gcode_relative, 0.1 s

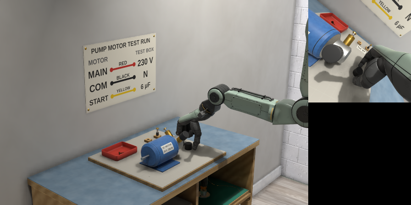R 545 -84 38, 0 0 -100, 96 -26 0, 24, tips 19 26 149, 20 86 150, 8 52 90, -13 48 80. Base. Camera -63 1484 751, 42 -86 -30, -90 -44 0

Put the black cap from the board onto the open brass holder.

G91 G1 X0.0 Y0.0 Z0.0 A0.0 B0.0 C0.0 S19.8
M100 (thumb) -0.2 4.7 0.0
M100 (index) 0.1 -2.1 0.0
